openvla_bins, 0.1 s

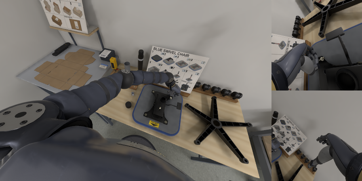R 525 -79 284, 1 23 97, 2 -97 23, 94, tips 15 -8 124, 21 101 125, 4 101 125, -13 102 122, -27 99 105. L 299 44 755, -8 54 84, -99 -11 -3, 0, tips 17 -40 106, 19 -51 107, 7 -44 67, -10 -41 60, -21 -41 54. Base. Head 21 57. Camera 728, 0 -55 -84

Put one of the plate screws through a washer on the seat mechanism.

128 128 128 128 128 128 250 128 128 128 128 128 128 128 128 128 128 128 128 128 128 128 128 129 128 128 128 129 0 128 129 128 127 126 128 128 128 129 128 128 129 128 128 128 128 128 128 128 128
